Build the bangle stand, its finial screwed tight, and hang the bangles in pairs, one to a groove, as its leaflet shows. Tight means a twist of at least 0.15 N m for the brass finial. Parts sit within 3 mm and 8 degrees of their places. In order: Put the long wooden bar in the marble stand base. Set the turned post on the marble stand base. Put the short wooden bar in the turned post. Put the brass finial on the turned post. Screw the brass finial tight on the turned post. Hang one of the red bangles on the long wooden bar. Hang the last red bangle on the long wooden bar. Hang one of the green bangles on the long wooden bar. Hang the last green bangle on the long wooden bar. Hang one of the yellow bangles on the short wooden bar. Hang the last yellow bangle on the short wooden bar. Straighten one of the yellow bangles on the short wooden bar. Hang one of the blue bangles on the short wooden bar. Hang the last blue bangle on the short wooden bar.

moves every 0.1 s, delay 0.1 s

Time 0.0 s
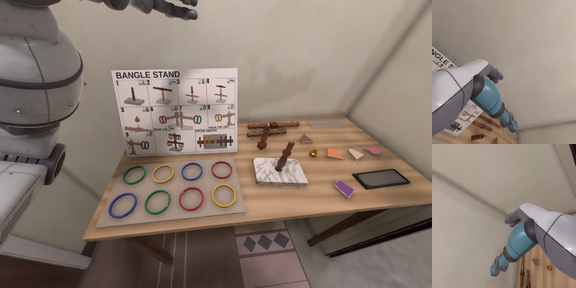C545 R609496332463520590590531530119t521486652i530630654m506630655e666549211 L488494352591517537540481411119t521513652i530370654m506370654e378569310

hold
B496499500
B486496501
B473492503
B460487505
B450484505
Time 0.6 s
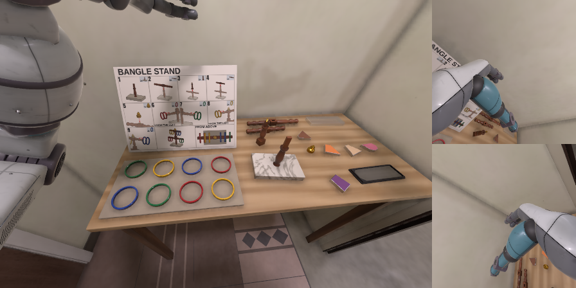C545 R609496332462521590590531530119t521486652i530630654m506630655e666548212 L488495352591517537540480410119t521513652i530370654m506370654e378569311

B444483505
B442483506
B444483506
B450484505
B458487504
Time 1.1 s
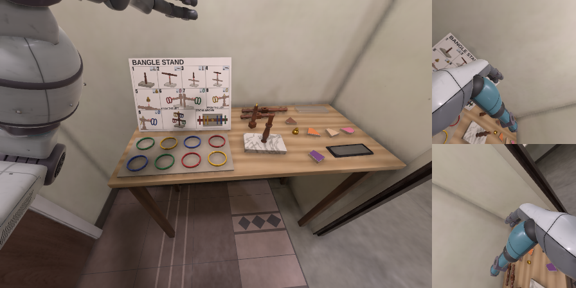C544 R609496332463520591590531531119t521486652i530630654m506630655e666549214 L488494352591517537540481410119t521513652i530370654m506370654e377569313

B469490504
B482494502
hold
hold
hold
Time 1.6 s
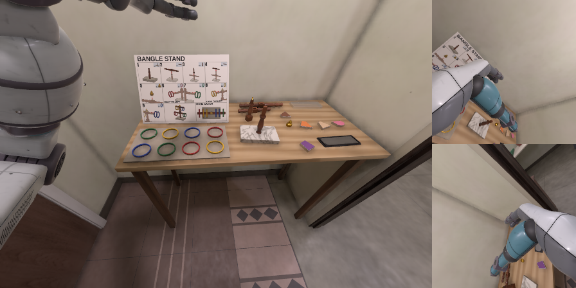C544 R609496332463520591590531531119t521486652i530630654m506630655e666549212 L488494352591517538540481411119t521514652i530370654m506370654e378569310

hold
hold
hold
hold
hold
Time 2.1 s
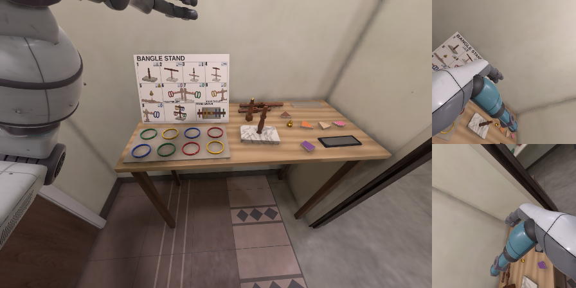C545 R609496332463520590590531531119t521486652i530630654m506630655e666549212 L488494352591517537540481410119t521514652i530370654m506370654e378569310

hold
hold
R500498499 L500498499
R500494499e500496501 L500494499e511502503
R500487499e499491501 L500487499e519502504
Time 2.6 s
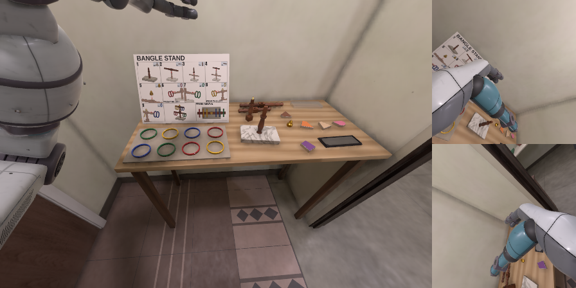C545 R609496332462520590590531531119t521486652i530630654m506630655e666548211 L488494352591517537540481411119t521514652i530370654m506370654e378569310

R500480499e499483501 L500480499e520496503
R500475499e500476499 L500475499501500500500e520489503
R500471499501500500500e501468496 L500471499e521485506
R500476500e501473496 L501477500e516486504
R500482500e500481498 L501482500e511487500
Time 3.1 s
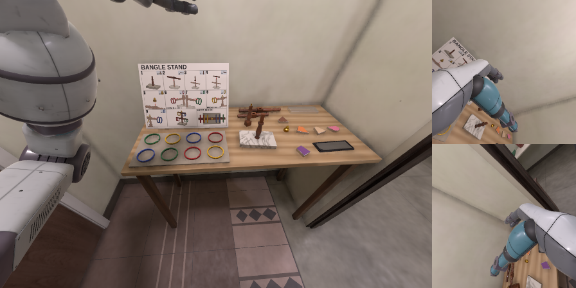C545 R609494334463519591590530531119t521486652i530630654m506630655e667548214 L489491354591516537540481410119t521514652i530370654m506370654e389576315

R500481500e500481500 L500481501e510486500
R500481500e500480499 L500480501e510486500
R500481500e500482500 L500482500e510487499
R500481500e499482501 L500481500e511487500
R500482501e499483501 L500481500e511487500
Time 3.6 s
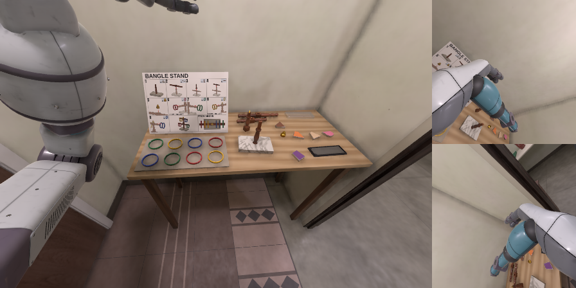C545 R609494337462519591590530531119t521486652i530630654m506630655e667547215 L489492357591517537540481410119t521514652i530370654m506370654e395579318

R500481501e499483503 L500481501e512487500
R500481501e499486506 L500481501e515488500
R500486501499500500500e497494509 L500486501e515492498
R500494501e496504511 L501493501e514499496
Re497507509 L501499501499500500500e512503498
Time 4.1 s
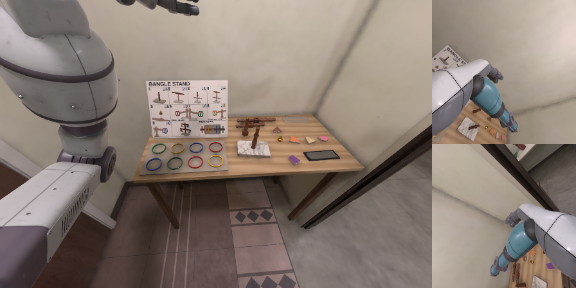C545 R609496340462520590590531531119t521486652i530630654m506630655e666550220 L489493360591517537540481410119t521514652i530370654m506370654e402584320

R500501501
hold
hold
hold
Rm500499500 L500500500
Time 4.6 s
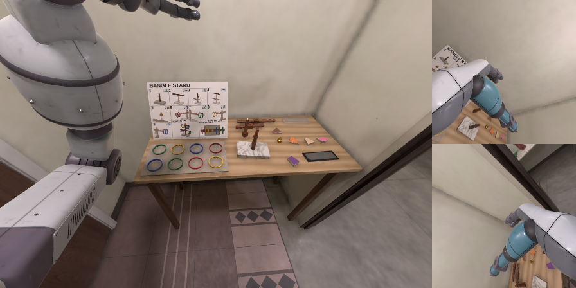C545 R609497340462520590590531531119t521486652i530630654m506630655e665553223 L489495360591517537540480410119t521514652i530370654m506370654e405586320

Ri498500500m500485501
Ri495500500m500447484
Ri493500499m502430455
Ri494500499m503445446
Rm502476459
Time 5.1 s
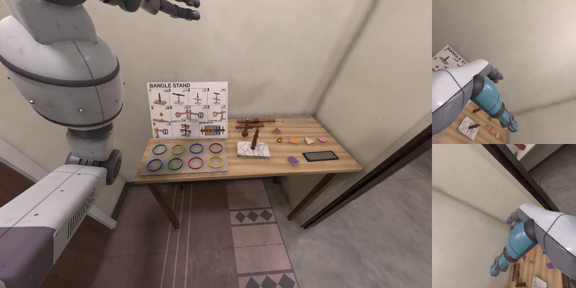C545 R609497340462520590590531531091t521486652i524629653m507567626e665553223 L489495360591517537540480410119t521514652i530370654m506370654e405586320

hold
Rm500498492
Rm500500494
hold
hold
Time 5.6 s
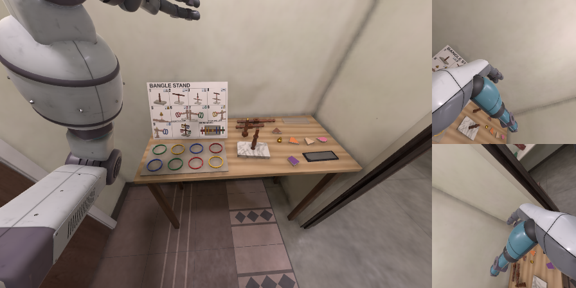C545 R609497340462520590590531531085t521486652i522629653m508555594e665553223 L489495360591517537540480410119t521514652i530370654m506370654e405586320

hold
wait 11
R495517516499494496500t500502501i499491502 L500522502501502503500t500498501i500502501m500502500
R490534531498489493500t500505501i499487502 L501544504501504506500t500495501i500505501m500506500
R488542539498487492500t500509501i500485501 L501554506501505507500t500492501i500508501m500509500
R488540539499486492500t500511501i500488500 L501554506501505506500t500490501i500510500m500510500
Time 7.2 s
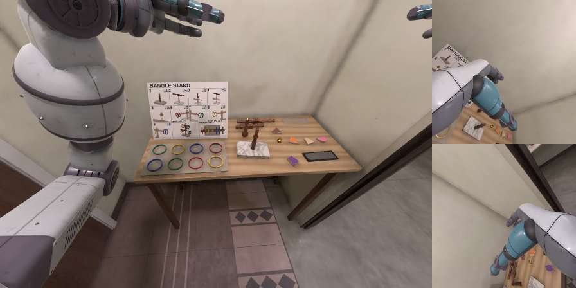C545 R606506349455525586588525539078t522489652i521619654m508555593e664558225 L489507361592522534538484409116t522510653i530375655m506374654e402593315

R488540537499486492500t500512501i500490500 L501554504501505506500t500489500i500510500m500511500
R488540536499486492500i500490500 L501553503501505507500t500489500i500510500m500511500e480530465
R488540536499487492500t500504498i500489500 L500553503501505507500t500489500i500510500m500511500
R488540537499487492500t500506499i500489500 L500553504501506507500t500489500i500511500m500511500
R488541538498486492500t500508499i500489500 L501554505501506507500t500497500i500501500m500501500
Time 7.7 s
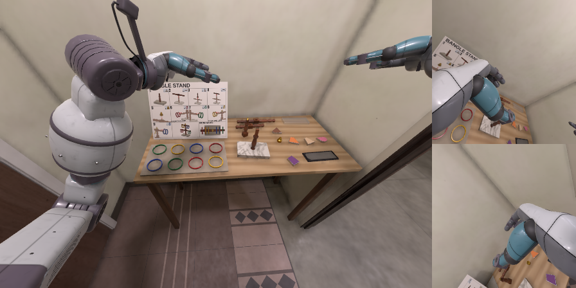C545 R599528368439536571578514561055t522503653i521601654m508555593e661569231 L490537363591533526530490405082t522493653i530391655m506391654e392612296

R487541538498486492500t500510500i501489500 L501554505501505507500t500489500i500505500m500503500
R487540538499487492500t500511500i501489500e488515524 L501553505501505506500t499500500i500502500m500502500
R487540538499487492500t499512500i500496500 L501553504501505506500t500497500i500504500m500505500
R487540537499487491500t500512500i500496500 L501553504501505507500t500496500i500503500m500502500e485510473
R487541538499487491500t500511500i500497500 L501553504501505507500t501486499i500508500m500504500e486508476
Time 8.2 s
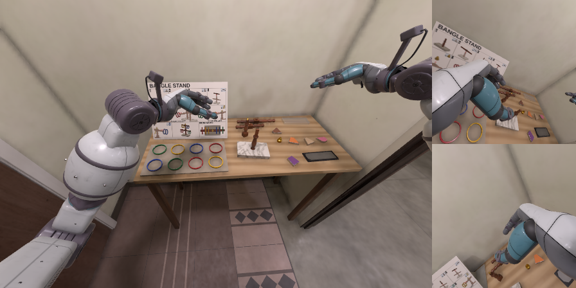C545 R591550388430548552561505579033t521519653i522588654m508555593e655578243 L491567365588545517521496402070t521487653i530396655m506396654e384622278

R487540538499487492500t500510500 L501553504501505507500t500500499i500501500m500501500e489507477
R486540538498487492500t500501500i500497500 L501553504500505507500t500504500e491506478
R486540538498487492500t501508499i502488498m501500497 L501552504501504506500e492504481
R486540538499487492500t500501500i500499500m501500500 L501548504501504506500e493504484
R486541538499487491500t500501500i500501500m500500501 L500529503
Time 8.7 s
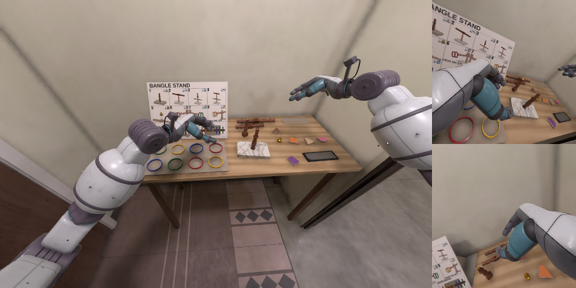C545 R584572408427561532540500592017t522530653i524580654m509555591e644584261 L491596367582556510512500401067t522485653i530398655m506398655e378625266

R486540538499487491500t500500501i499506501
R485540537498487491500 L500500500
R485539537498487491500t500501500
R485540538499487491500
R485540538499487491500 L499500500
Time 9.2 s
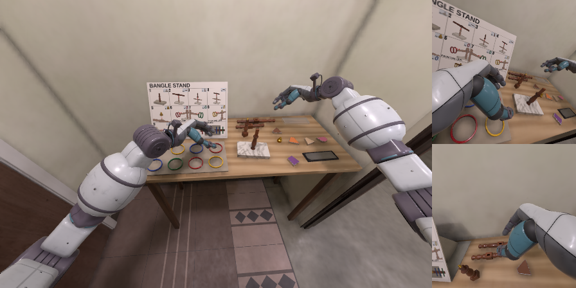C545 R577594427432573511515498599019t522531653i523585655m508555593e628586283 L491601368581557509511500401067t522486653i530398655m506398655e378626264

R485539537499487491500
R485536535499488492500
R490523522499493494500
R496508508
hold
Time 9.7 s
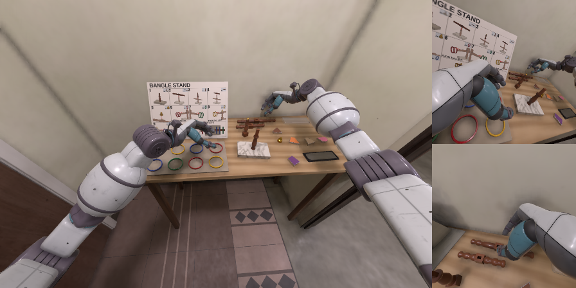C545 R571611442441581496495501600019t522531653i523585655m508555593e606580304 L491601367582557509511500401067t522486653i530398655m506398655e378626263

R501499499
hold
hold
hold
hold
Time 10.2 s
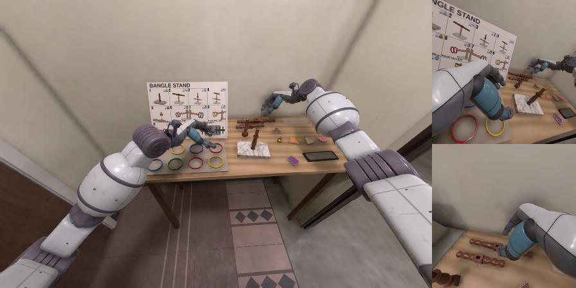C545 R571611442441581497495500600019t522531653i523585655m508555593e605580305 L491601367582557509511500401067t522486653i530398655m506398655e378626264

R496510502
R491520504
R488525505
R489523506
R492519503
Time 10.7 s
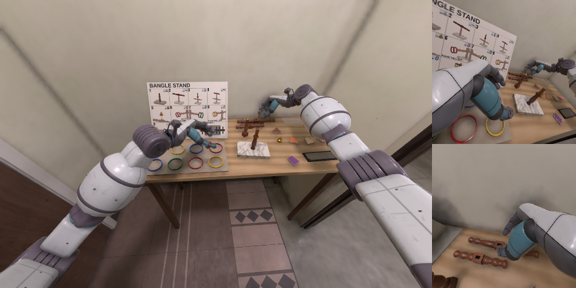C545 R567619444441581497495500600019t522530653i523585655m508555593e602582306 L491601367582557509511500401067t522486653i530398655m506398655e378626264

R494514501
R495510500
R495510500
R495510500
R495510500
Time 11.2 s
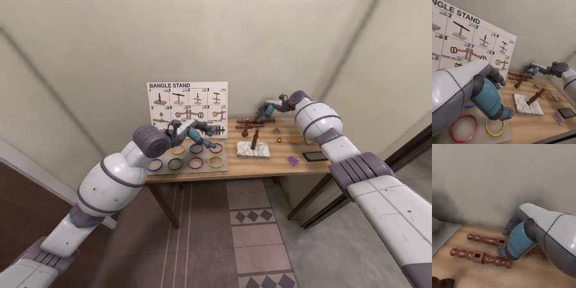C545 R564626445441581497495500600019t522530653i523585655m508555593e598585307 L491601368582557509511500401067t522486653i530398655m506398655e377626264

R496506500
hold
hold
Rt500501500i500499500
Rt500505500i500496500
Rt500508500i501492500
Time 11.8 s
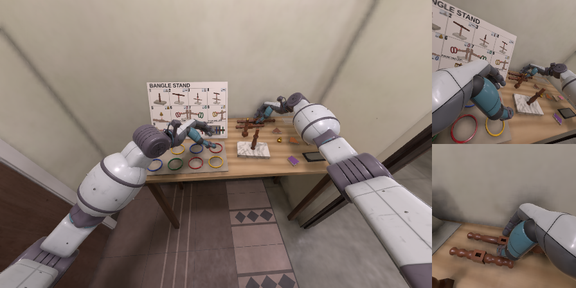C545 R563628445441581497495500600018t522531653i523584655m508555593e597586307 L491601368582557509511500401067t522486653i530398655m506398655e377626264

Rt500511500i501490500
Rt500501500i500498500
Rt500509497i501492497m500500497
Rt502518494i503482494m500499496
Rt502524492i504477492
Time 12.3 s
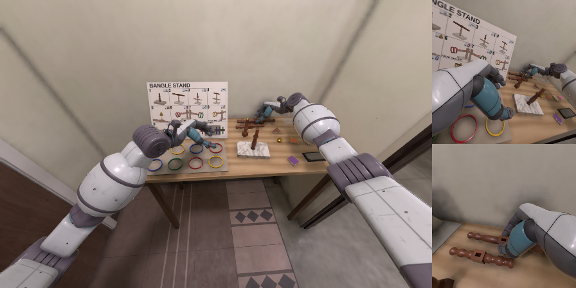C545 R563629445441581497495500600008t521538653i524578654m508555592e597586307 L491601368582557509511500401067t522486653i530398655m506398655e377626264

Ri504478492m500500496
Rt503524492i504477491m500500496
Rm500500496
Ri503477492m500500496
Rm500500496
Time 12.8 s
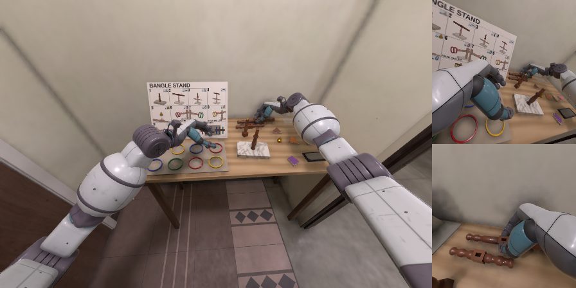C545 R563629445441581497495500600006t521539652i525577654m508554585e597586307 L491601367582557509511500401067t522486653i530398655m506398655e377626264

hold
Rm500500496
hold
hold
R500487498m500501498e509495498
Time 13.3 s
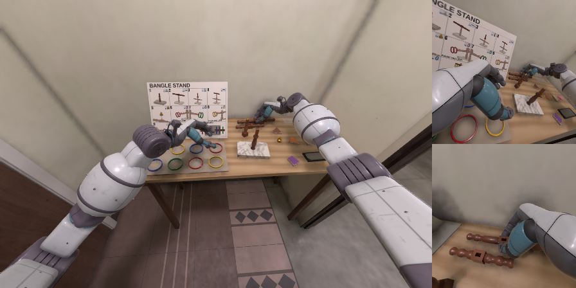C545 R563629445441581497495500600006t521539652i524577654m509555580e597586307 L491601367582557509511500401067t522486653i530398655m506398655e377626264

R500472495
R499461487
R498459478500501500500
R497457471500502500500
R497456468500502501500
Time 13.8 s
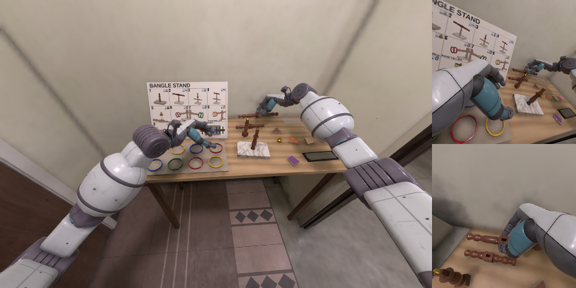C545 R562612438442581499497500600007t521539652i524577654m509556578e607585302 L491601367582557509511500401067t522486653i530398655m506398655e377626264

R496456466499502501500e533495478
R496458464499502501500
R495463460499502501500
R495469455499502501500
R495478450499502500500
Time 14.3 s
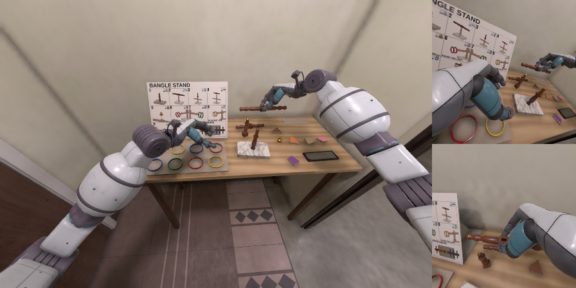C545 R559590418442581502502499600007t521539652i524577654m509556578e624583288 L491601367582557509511500401067t522486653i530398655m506398655e377626264

R494487447t505524492
R494496446499501501500e529501462
R494504448499502501500
R495508457
R496508469499500501500
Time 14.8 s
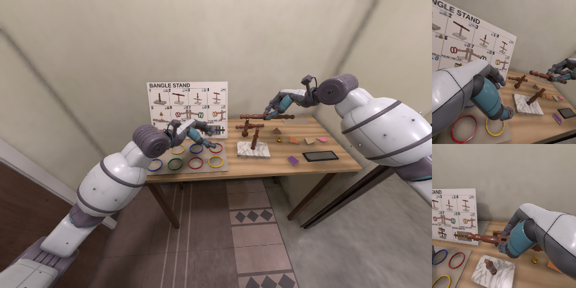C545 R556587390442582505507499600007t521539652i524577654m509556578e640584269 L491601368582557509511500401067t522486653i530398655m506398655e377626264

R498504484499500501500
R500502495
hold
hold
R500499500
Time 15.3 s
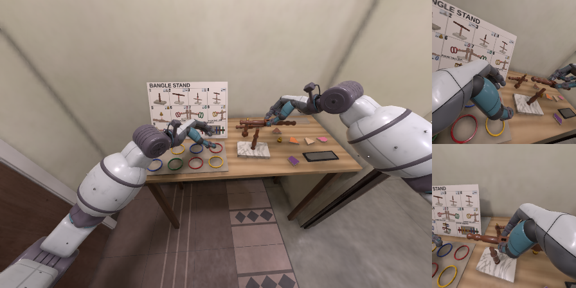C545 R555589384442581504507500600007t522539652i524577654m509556578e643585262 L491601367582557509511500401067t522486653i530398655m506398655e377626264

hold
R498500500
R491502497501501500500
R483503494501502499500
R479503493501503499500
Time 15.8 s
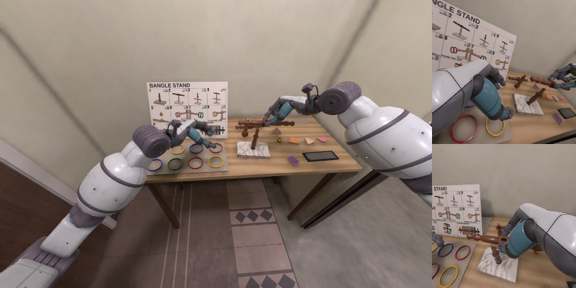C545 R552589383442581505508499600007t522539652i524577654m509556578e643585263 L491601367582557509511500401067t522486653i530398655m506398655e377626264

R480503493501503500500
R487505495501502500500
R493506497
R497506499
R499505500
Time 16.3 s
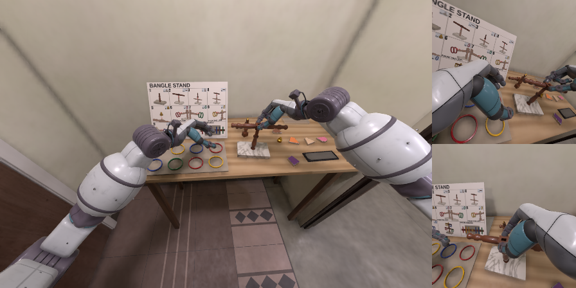C545 R545592380442581509512498599007t522539652i524577654m509556578e641589263 L491601367582557509511500401067t522486653i530398655m506398655e377626264

R500505500
R500505500
hold
hold
hold
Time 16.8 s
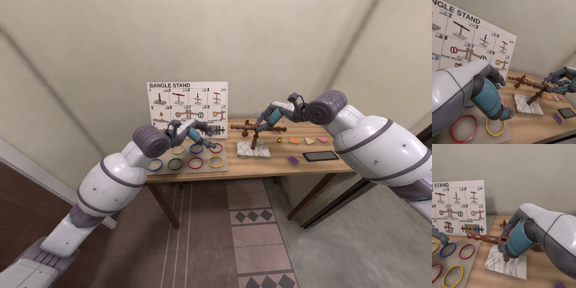C545 R545594380442581508511498599007t522539653i524577654m509556578e640590263 L491601367582557509511500401067t522486653i530398655m506398655e377626264

R500506500
R500512500e501502496
R500515500e501503495
R501514500e500504496
R500512500e500504496
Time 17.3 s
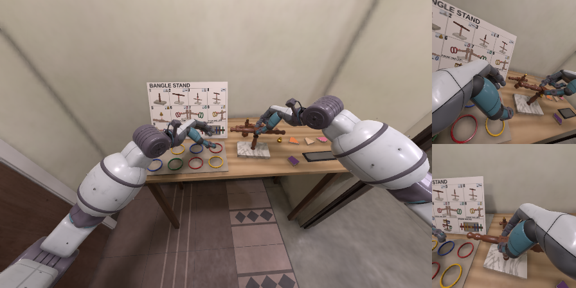C545 R545599380442581508511498599007t522539653i524577654m509556578e641591262 L491601368582557509511500401067t522486653i530398655m506398655e377626264

R500509500
R500506500
R500506500t503518495i503482494
Rt501506499i501494499
R500502500t500499500i500501500
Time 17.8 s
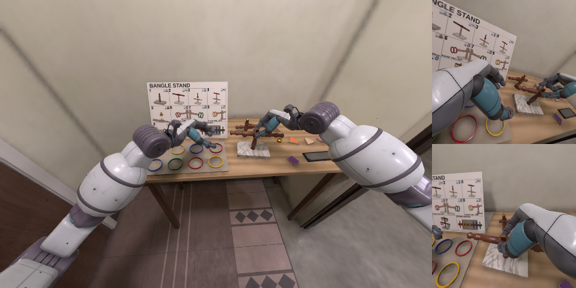C545 R545603380442581508511498599007t522538653i524577654m509556578e640592260 L491601368582557509511500401067t522486653i530398655m506398655e377626264

hold
Rt500499500i500501500
hold
Rt500498500i500502500
Rt500493500i499507500m500499503
Rt499490500i498510500m500498507
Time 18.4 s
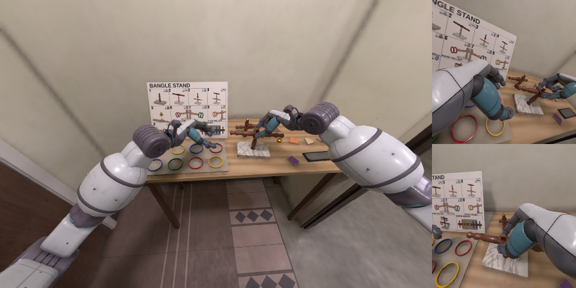C545 R545603380442581508511498599011t522536653i524579655m509556578e640593260 L491601368582557509511500401067t522486653i530398655m506398655e377626264

Rt499493500i498507500m500499511
Ri499503500m500499509
Rm500500503
Rm500500503
Rm500500503
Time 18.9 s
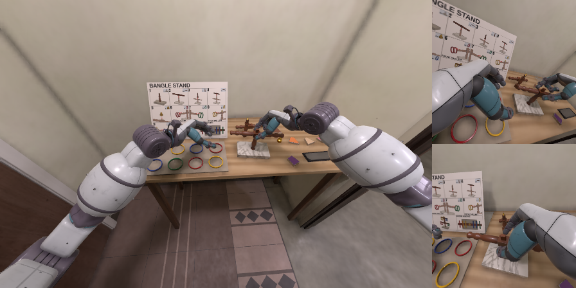C545 R545603380442581508511498599023t521527653i522588655m509553589e640593260 L491601368582557509511500401067t522486653i530398655m506398655e377626264

hold
Rm500501502
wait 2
R507488500
R515476501501499501500
R525474509501496503500
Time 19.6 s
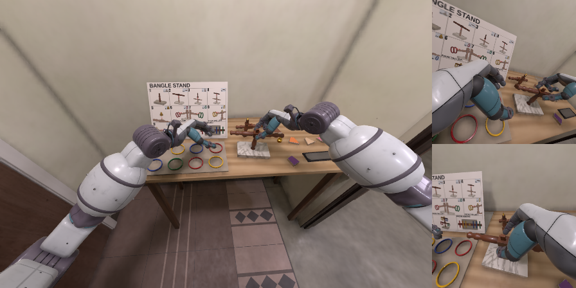C545 R546601380442581508511498599024t521527653i522588655m509554593e641592260 L491601367582557509511500401067t522486653i530398655m506398655e378626264

R532481520501492505500
R535491531502488507500
R534500537503486509500
R523511538503485510500
R510518536504485510500
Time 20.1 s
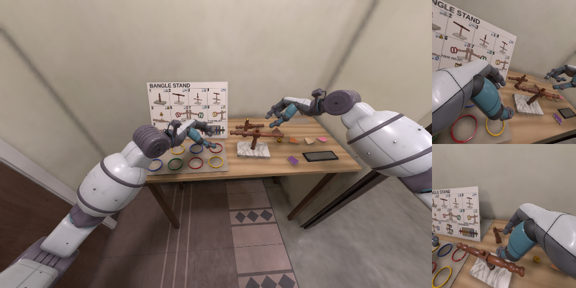C545 R562593392434575500495495600024t521527653i522588655m509554593e641588264 L491601368581557509511500401067t522486653i530398655m506398655e377626264

R496525534504485510500
R487530533503485509500
R480535531503485509500
R476535529504486509500
R478531523503488507500
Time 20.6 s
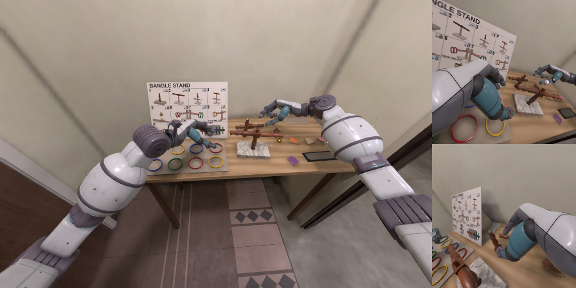C545 R559606410423562483467485593024t521527653i522588655m509554593e619597284 L491601368581557509511500401067t522486653i530398655m506398655e378626264

R483522516502492504500
R491511508501496501500
hold
hold
hold
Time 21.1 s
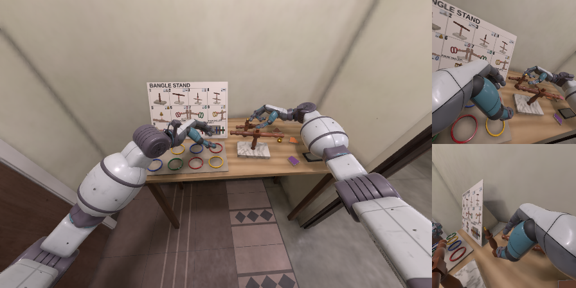C545 R552616417421556474456479588024t521527653i522588655m509554593e603596297 L491601367582557509511500401067t522486653i530398655m506398655e378626264

hold
hold
R494508498
R487516495500499500500
R484520493
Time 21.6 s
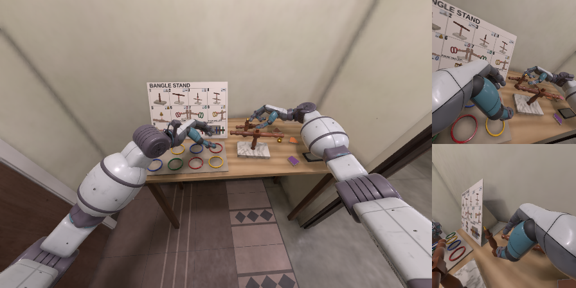C545 R551617417422557474457479588024t521527653i522588655m509554593e603597297 L491601368582557509511500401067t522486653i530398655m506398655e378626264

R486517495
R489514496
R491510497e499504498
R493508497e500503498
R493508497e499505499
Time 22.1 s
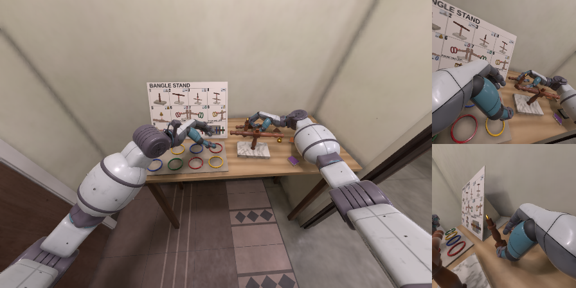C545 R544626414422556474456480587024t521527653i522588655m509554593e600602295 L491601368582557509511500401067t522486653i530398655m506398655e377626264

R493509497
R494508498
R496504499
hold
R500500500500499500500
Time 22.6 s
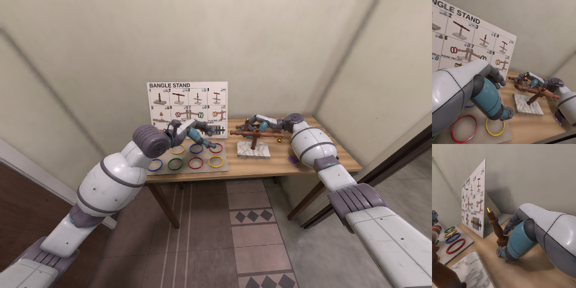C545 R541629413422556474456479587024t521527653i522588655m509554593e600604293 L491601367582557509511500401067t522486653i530398655m506398655e377626264

Rt500501500i500497500
Rt500504500i501494500
Rt500508500i501491500
Rt500510500i501489500
Rt500510500i501494500
